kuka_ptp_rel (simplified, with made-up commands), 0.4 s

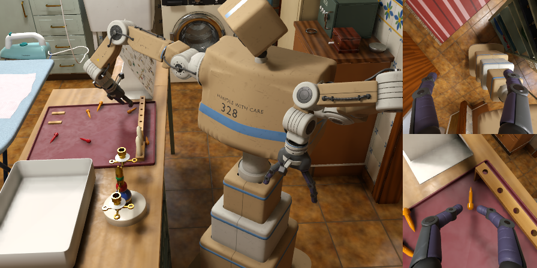R joints 6 107 -74 81 -56 18 -17, -68 -699 866, -53 0 -85, 1 100 0, 27, tips 0 -22 146, 0 21 146. L joints 139 36 -112 140 -65 30 -76, 260 227 1041, 0 0 -100, 0 -100 0, 126, tips 0 75 146, 0 -74 147. Torso joints 502. Base. Camera 1163 508 1894, -68 -44 -58, -53 85 -1

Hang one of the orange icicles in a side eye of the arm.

R: PTP_REL {A1 -0.96, A2 -5.24, A3 -2.34, A4 -3.45, A5 3.76, A6 -1.61, A7 0.62}
R: GRIP(27.0)
